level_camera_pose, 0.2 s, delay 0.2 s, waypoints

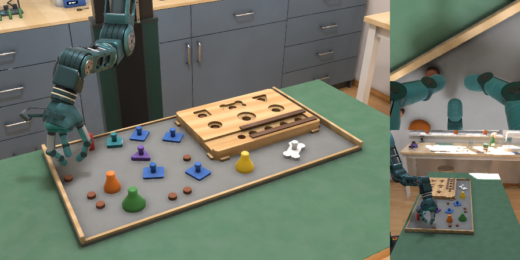R -332 638 973, 1 100 1, 53 -1 85, 27, tips 0 -22 153, 19 11 152, -19 11 152. Base. Camera 699, -1 50 86, 100 2 0
R417660493501600501553499585027t500500500i500500500m500500500 B500500500

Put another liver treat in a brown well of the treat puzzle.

R415662492500600500554500584027t500501499
